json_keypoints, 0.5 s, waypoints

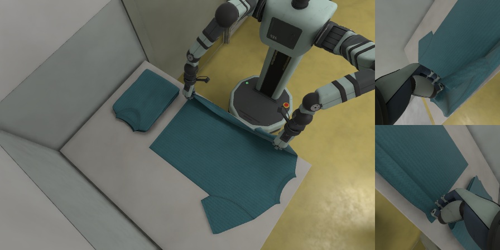R 522 -250 61, -34 1 -94, 94 1 -34, 0, tips 13 37 102, 16 50 105, 3 49 105, -11 44 102. L 521 252 151, -23 0 -97, -97 0 23, 0, tips 13 -39 102, 16 -50 105, 3 -48 104, -10 -44 102. Base. Camera 943 200 1154, -22 -31 -93, -62 78 -11
{"right": {"points": [562.7, -251.1, 173.9, 512.3, -250.2, 64.6, 531.3, -250.0, 57.7], "thumb": [13.2, 36.6, 102.1], "index": [15.6, 49.7, 105.1], "middle": [3.5, 49.1, 104.5], "ring": [-10.5, 44.1, 102.4]}, "left": {"points": [548.8, 252.3, 267.9, 511.3, 252.4, 153.5, 530.8, 252.3, 148.8], "thumb": [13.3, -38.8, 101.7], "index": [16.3, -50.4, 105.3], "middle": [3.1, -47.8, 104.2], "ring": [-10.2, -44.2, 102.4]}, "base": [0.0, 0.0, 0.000]}

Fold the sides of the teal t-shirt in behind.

{"right": {"points": [601.2, -252.0, 162.1, 537.5, -250.7, 60.0, 555.3, -250.5, 50.8], "thumb": [16.2, 58.5, 91.2], "index": [16.5, 33.0, 98.0], "middle": [3.9, 41.5, 100.9], "ring": [-10.6, 45.0, 102.4]}, "left": {"points": [639.2, 252.5, 241.1, 604.0, 252.5, 125.9, 623.5, 252.4, 121.7], "thumb": [16.1, -58.2, 91.3], "index": [16.5, -33.0, 97.9], "middle": [3.6, -41.1, 101.1], "ring": [-10.2, -45.0, 102.3]}, "base": [0.0, 0.1, 0.000]}
